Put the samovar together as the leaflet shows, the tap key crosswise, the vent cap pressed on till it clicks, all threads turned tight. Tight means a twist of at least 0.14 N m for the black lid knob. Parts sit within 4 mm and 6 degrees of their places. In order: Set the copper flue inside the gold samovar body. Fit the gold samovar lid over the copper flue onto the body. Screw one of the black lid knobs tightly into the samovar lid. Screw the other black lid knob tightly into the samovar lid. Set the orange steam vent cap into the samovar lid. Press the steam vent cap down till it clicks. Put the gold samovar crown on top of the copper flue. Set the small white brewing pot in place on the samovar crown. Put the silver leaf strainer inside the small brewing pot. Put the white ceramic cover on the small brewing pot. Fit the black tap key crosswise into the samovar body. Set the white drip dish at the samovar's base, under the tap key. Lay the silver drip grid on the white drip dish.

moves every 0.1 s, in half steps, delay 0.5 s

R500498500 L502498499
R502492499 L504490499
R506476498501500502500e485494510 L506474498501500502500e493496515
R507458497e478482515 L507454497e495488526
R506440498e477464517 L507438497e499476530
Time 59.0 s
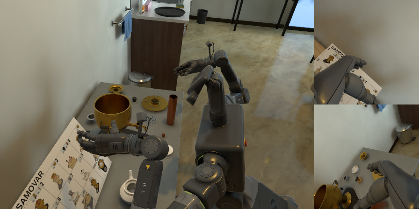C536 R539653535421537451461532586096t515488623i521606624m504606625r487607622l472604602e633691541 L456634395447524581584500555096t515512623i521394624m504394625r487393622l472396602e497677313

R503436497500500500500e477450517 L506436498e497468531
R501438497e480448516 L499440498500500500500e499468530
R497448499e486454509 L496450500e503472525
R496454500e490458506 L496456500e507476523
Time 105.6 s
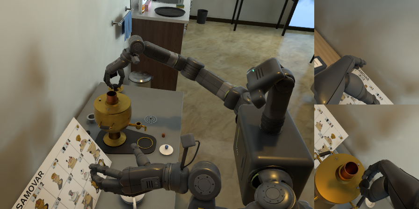C536 R456651491500600500403500477020t515529624i524563625m506565625r490542556l478542551e549633509 L479613347436524573575501566096t515512623i521394624m504394625r487393622l472396602e530668287

R504520499
R502516500
R502514500
R502510500
R502502500
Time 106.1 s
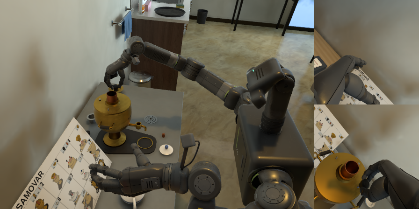C536 R456654491500600500403500477020t515529624i524563625m506565625r490542556l478542551e550635511 L479613347436524573575501566096t515512623i521394624m504394625r487393622l472396602e530668287

hold
hold
R502498500502542500500t503521493i497489497r500501500
R502500500502584500500
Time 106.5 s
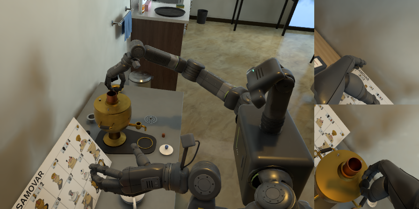C536 R456657491500600500403500477020t515529624i524563625m506565625r490542556l478542551e551636511 L479613347436524573575501566096t515512623i521394624m504394625r487393622l472396602e530668287

R502500500500614500500
R502500500500622500500
R502500500500628500500
R502500500500630500500e440474431
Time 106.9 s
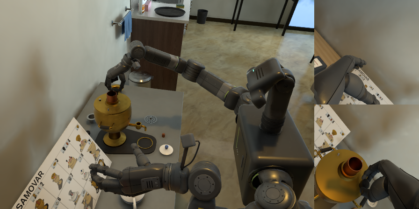C536 R456657491501600500401501484020t515529624i524563625m506565625r490542556l478542551e551636511 L479613347436524573575501566096t515512623i521394624m504394625r487393622l472396602e530668287

R502500500500630500500
R504500499500628498500
R504500499502614498500
R504500499502594498500
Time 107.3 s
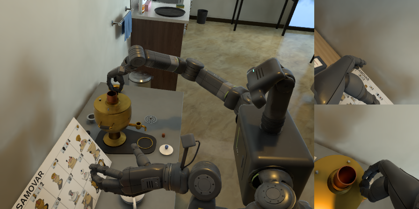C536 R456657491500600500418500557020t515529624i524563626m506565625r490543556l478542551e546633507 L479613347436524573575501566096t515512623i521394624m504394625r487393622l472396602e530668287

R504500499500580498500e456474395
R504500499500562500500t501511497i499493498m500494498
R502498498500538500500t500501500i500499500m500499500
R500500498500504500500t500499500i500501500m500501500e498492482
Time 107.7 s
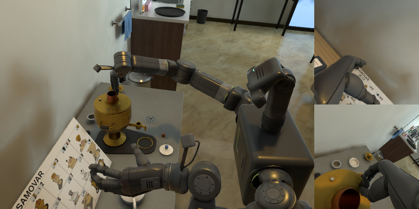C536 R456657491500600499485500599020t516529624i524563626m506565625r490543556l478542551e533629489 L479613347436524573575501566096t515512623i521394624m504394625r487393622l472396602e530668287

R500500500498468500500t500499500i500502500m500501500
R502500502498444500500t500498500i499502500m500502500
R504498501498432500500t500497500i500502500m500502500
R502498502498416500500t500494500i500506500m500505500r500499502l500499502
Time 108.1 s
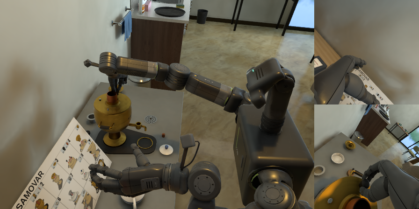C536 R456657491500600500527500596021t515529624i524563626m506566625r490543556l478542551e527625473 L479613347436524573575501566096t515512623i521394624m504394625r487393622l472396602e530668287

R502498502498396500500m500504500r500500504l500499503
R502498502500380500500t500497500m500502500r500499504l501497504e570512601
R504498501500374500500r500498507l501499505
R504498499498372500500
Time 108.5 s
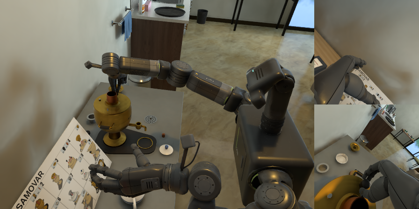C536 R456657491500600500499500600026t515526624i523566626m506568625r490543556l478542551e532625484 L479613347436524573575501566096t515512623i521394624m504394625r487393622l472396602e530668287

R502498500498372500500t500502500i500497500m501499500r500499505l500500504
R500496500498376502500t500505500i500493500m501495500e540526540
R500496502498382502500
R500496500498406502500t500504500m500495500
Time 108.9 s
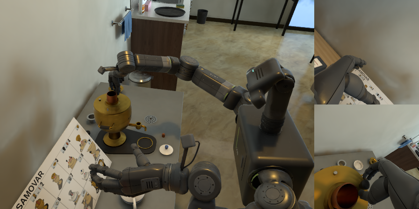C536 R456658491501600500433500574035t515522624i524571626m506572625r490541561l479539556e544627503 L479613347436524573575501566096t515512623i521394624m504394625r487393622l472396602e530668287

R500498500498446502500t499500500m500499500
R500498498498480500500t500506499i499496499m499498499r500500499l501500499
R502498500t501514496i499492497m499494497r500500497l501500497
R502498500500520500500t502521493i499489496m499491496
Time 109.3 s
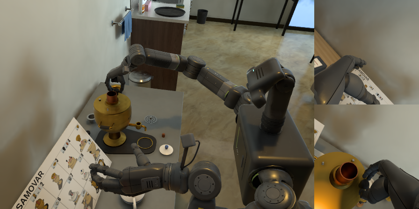C536 R456657491501600501400501502027t516525624i524566626m507568625r490540566l478539559e552632511 L479613348436524573575501566096t515512623i521394624m504394625r487393622l472396602e530668287

R502498500500558500500r500500497
R502496500500594500500t502520494i498489497m500492497r500500497l501501497e497478495
R502496500500616500500t502515496i498491497m500494498
R502496500500624500500t502514496r500500497
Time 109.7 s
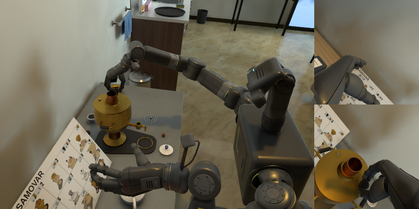C536 R456657491500600500402500478022t515527624i523563625m506565625r490540565l479539558e551634511 L479613347436524573575501566096t515512623i521394624m504394625r487393622l472396602e530668287

R502498498500628500500t502516496i498490497m500493498r500500497l500500498e443470439
R502498500500628500500t503517495l500500498
R502496498502628500500t503516496r500501497l500500498
R502498500502624500500t504515496i498491498m500494498l500501498
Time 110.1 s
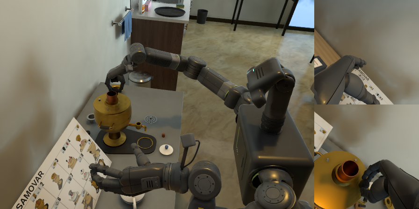C536 R456658491501600500404501527020t514528624i524563625m506564624r490540561l479540555e551631510 L479613347436524573575501566096t515512623i521394624m504394625r487393622l472396602e530668287

R502498498502606500500t503513497i499492498m500495499
R502498500500586500500t503511497i499493498r500501499
R504498499500574498500t503510498i499494498m500496499l500501500
R504498499498556498500t501505499i499497499m500498499
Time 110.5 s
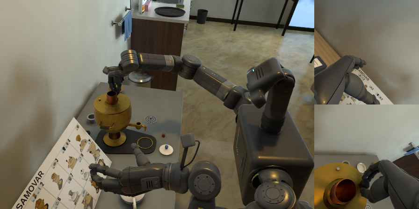C536 R456658491500600499455501589021t514528624i524563625m506564624r490540558l479540552e540626498 L479613347436524573575501566096t515512623i521394624m504394625r487393622l472396602e530668287

R503498497500530500500t500501500i499500500m500500499r500499500l500499500
R502498498500496500500t500499500i500501500m500501500l500499500
R502498500500464500500t500498500i500501500m500501500e518498555
R502498502500442500500t500497500i500501500m500502500
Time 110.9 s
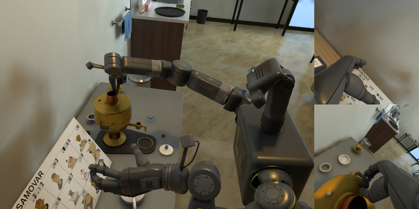C536 R456657491500600500515500599021t515528624i524563625m506564625r490542557l478541551e529625479 L479613347436524573575501566096t515512623i521394624m504394625r487393622l472396602e530668287

R504500501500434500500t500496500i500502500m500503500
R502498500498418500500t500495500i499507500m500505500r500500503l500500502e549504592
R502498500498398500500i500506499m500503500r500499504l501499505
R504496501498382500500t501498500i500504499r500500507l501499504
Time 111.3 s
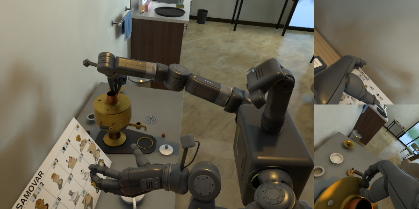C536 R455657490500600500519500598025t514527624i524566626m506567625r490541557l478541551e528625476 L479613347436524573575501566096t515512623i521394624m504394625r487393622l472396602e530668287

R504498501500376500500t501500500e574516592
R502498502500374500500l500500502
R502498502498372500500t500501500m501499500r499500503l500500504
R502498502498376500500t500505500i500496500m501495500
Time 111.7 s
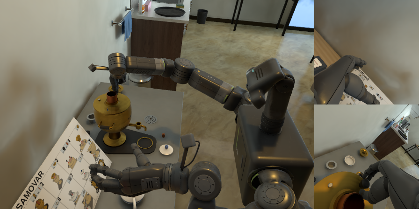C536 R455657490500600500467500594034t514522624i524571626m506571625r491540559l478540553e537626494 L479613347436524573575501566096t515512623i521394624m504394625r487393622l472396602e530668287

R500498502498380502500
R498496500498406502500m500495500
R500496502498448502500t500503500i500496500m499500500
R502496500t500499500i500499500m499500500
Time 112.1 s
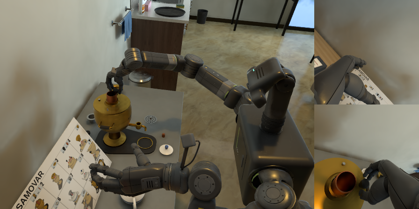C536 R456658490501600500409501541035t515522624i524572625m506571625r490540564l479539557e549629509 L479613347436524573575501566096t515512623i521394624m504394625r487393622l472396602e530668287

Rt500507499i499498500m500497499r500500499l500500499
Rt501515496i499495499m500492497r500500497l500500497
R502498500500506500500t502521494i499491498m500489496l501500497
R502498500500540500500r500500497e502486502
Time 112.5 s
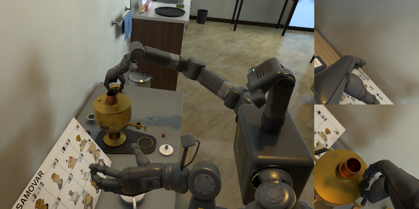C536 R455657491500600500402500480026t515526624i524567625m506566625r490540566l479540559e551634511 L479613348436524573575501566096t515512623i521394624m504394625r487393622l472396602e530668287

R502498500500578500500t502520494i499492498m499489496r500500497l501501498
R502498500500610500500t501515496i499495499m500491498l501501498
R502498500500620500500t501514496m500491497r500500497l500500498
R500498500500626500500t501516495i499494498r500501497l500500498e451468447
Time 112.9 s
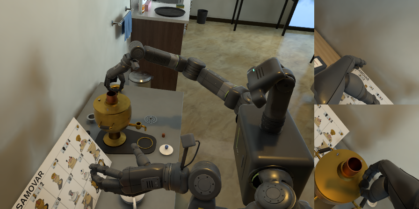C536 R456657491500600500402500480021t515529624i523565625m506565625r490540564l478540557e551634511 L479613347436524573575501566096t515512623i521394624m504394625r487393622l472396602e530668287

R500500498500628500500m499490496l500500498
R500498500500630500500t501515495r500501497l500501498
R502498500500628500500i499495499m499491497l500501498
R504498499500612498500t502517496r500501498
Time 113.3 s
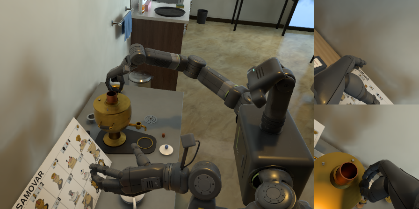C536 R456657491500600500408500539021t515529624i524565625m506565625r490540561l479540555e550630509 L479613347436524573575501566096t515512623i521394624m504394625r487393622l472396602e530668287

R503498497502590498500t503518494i499494498m500490496l500501499
R504498499500574498500
R504500499500564500500t501512497i499495499m500492498r500501499
R504498499500544500500t500504499i500498500m500497499r500501500
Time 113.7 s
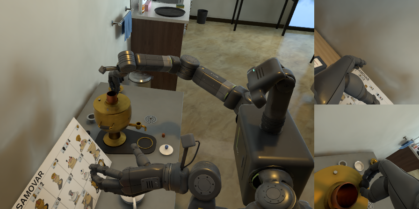C536 R455657491499600499466500594021t515528624i524564625m506564625r490541558l478541552e537626494 L479613347435524573575501566096t515512623i521394624m504394625r487393622l472396602e530668287

R503498497500516500500t499499500i500501500m500501500r500499500l500499500
R502500500500482500500t500499500i500501500m500501500e510496528
R502500502500454500500t500498500i500502500m500501500r500499500
R504500501500438500500t500497500i500502500m500502500
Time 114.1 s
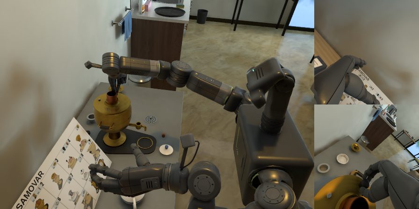C536 R455657491500600500519500598021t515529624i524564625m506565625r490542556l478542551e528625476 L479613347436524573575501566096t515512623i521394624m504394625r487393622l472396602e530668287

R504498501498430500500t500495500i500504500m500505499r500500502l501500501
R502498502498412500500t500495500r500500504l501498503
R502498502498390500500t500497500i500503500m500503500r500499503l501499505e566506602
R504498501500376500500r500499506l500499503
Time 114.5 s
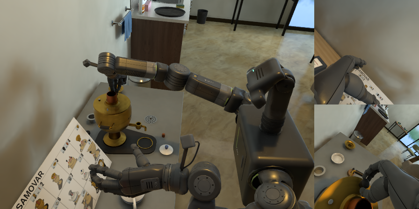C536 R455658491500600500515500599025t515527624i524566625m506567626r490541557l478541551e529624478 L479613347436524573575501566096t515512623i521394624m504394625r487393622l472396602e530668287

R504496501500374500500l500500502
R502498502500372500500r500500504l500500502
R502498500498374500500t500503500i500497500m500496500r500501503l501499504
R500498500498380500500t500504500i500496500m500495500e532524532
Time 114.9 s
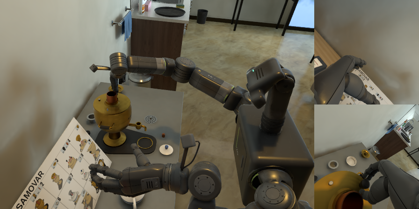C536 R455658490500600500460500592034t515522624i524570625m506572625r490541560l478540554e538626496 L479613347436524573575501566096t515512623i521394624m504394625r487393622l472396602e530668287

R500496502498388502500i500496500m500495500
R500496502498420502500t500503500i500496500m500496500
R502498502498460502500t500503500i500497500
R502498498500488500500
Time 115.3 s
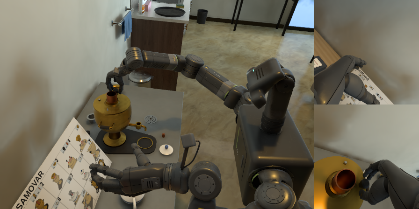C536 R456658490501600500405501533034t515523624i524571625m506571625r490540565l478539557e550630509 L479613347436524573575501566096t515512623i521394624m504394625r487393622l472396602e530668287

R502496498500500500500t500504499i500498499m500497498
R502498500500530500500t501512497i499495498m500493497r500500497l500501498
R502498500500570500500t502520494i499491497m500490496l501500497
R502498500500604500500l501500497
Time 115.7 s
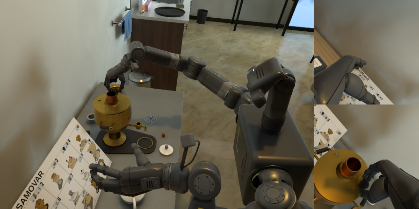C536 R456658491500600500402500479025t515526624i524566625m506566626r490541566l479539559e551633511 L479613348436524573575501566096t515512623i521394624m504394625r487393622l472396602e530668287

R502496498500618500500i499491498m500490497r500500497l501500497e473468471
R500496498500626500500i498491498
R500498498500628500500r500500497l500500498
R500498500502628500500t503519494r500500497l500500498e430478415
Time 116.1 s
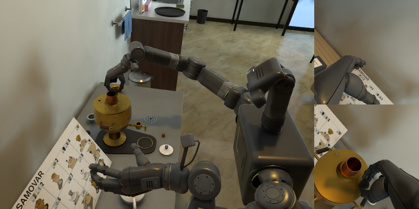C536 R456658491501600500400501497021t515528624i524564624m506564625r490541564l479539558e552632512 L479613348436524573575501566096t515512623i521394624m504394625r487393622l472396602e530668287

R502498500502630500500t503517495i499493498m500492497l500500498
R502498500502618500500t503515496i499494498m500493497r499501497l500501498
R503498497500596500500t503513497i499495499
R503498497500576500500t503512497i499496499m499494498l500501499
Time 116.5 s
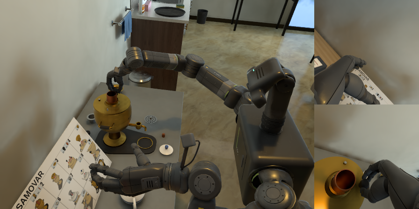C536 R456658491500600499427501568021t514528624i524563625m506564625r491540561l479539555e545627504 L479613347436524573575501566096t515512623i521394624m504394625r487393622l472396602e530668287

R504498499500568498500t503510498i499496499m499495498r500501499
R504498499500550498500t501504499i500498499m500497499
R503498497500528498500t499500500i500499500m501500500r500500501
R504498499500492500500t499499500i500501500m501501500r500499501
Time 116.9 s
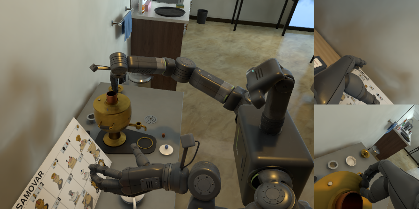C536 R455658491499600500494500600021t514528624i524564625m506564625r490541558l479540552e533625486 L479613347436524573575501566096t515512623i521394624m504394625r487393622l472396602e530668287

R504498499500462500500t500498500i500501500m500501500e524494562
R504498501500442500500t500497500i500501500m500501500
R504498501500434500500t500495500i500503500m500503500e543484585
R502500502498416500500i500505500m500505500r500500502l500500503
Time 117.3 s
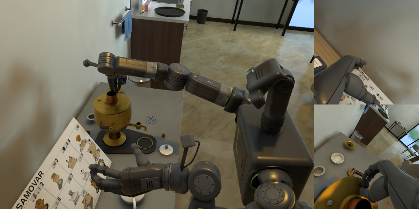C536 R455658491500600500527500596023t514528624i524565625m506565625r490542557l479540552e526625471 L479613347436524573575501566096t515512623i521394624m504394625r487393622l472396602e530668287

R502500500498396500500t501498501i499504500l500499503
R502498502498380500500t501499500m500502500r500501504
R504496501500374500500t501500500r500500504l500499505
R504498501500374500500
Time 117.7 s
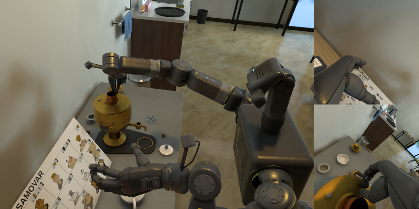C536 R456657491500600501497499600028t514525624i524567625m506568626r490541558l479540552e532623485 L479613347436524573575501566096t515512623i521394624m504394625r487393622l472396602e530668287

R502496500498372500500t500502500i500498500m500497500r500499504e554528558
R500498502498378500500t500505500i500495500m500494500l501500502
R500496502498384502500i500495500
R500498502498410502500t500504500i500496500m500496500
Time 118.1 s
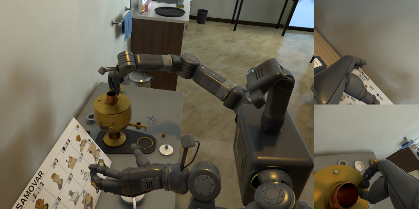C536 R456658490501600500431500573034t515522624i523571625m506572626r490541562l478539556e544625503 L479613347436524573575501566096t515512623i521394624m504394625r487393622l472396602e530668287

R500496500498450502500t500501500i500499500m500498499
Rt501509498i500496499m500495498r500500498l500500498
Rt502517495i499493497m499492496r500500497
R502498500500500500500t502520493i499491497m499491496l501500497
